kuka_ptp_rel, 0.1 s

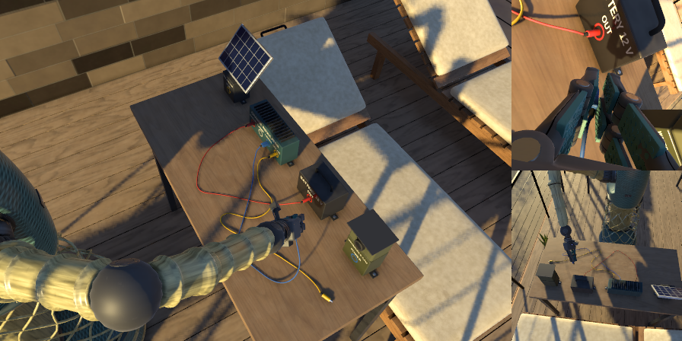R joints 138 44 9 102 38 -1 51, 859 -417 126, 68 27 -69, 66 -63 41, 9. Torso joints 646. Base. Camera 411 -889 1277, 31 50 -81, 86 -51 1

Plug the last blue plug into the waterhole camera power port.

PTP_REL {A1 0.62, A2 -0.12, A3 -0.47, A4 0.89, A5 -1.03, A6 3.67, A7 -0.86}
GRIP(0.3)
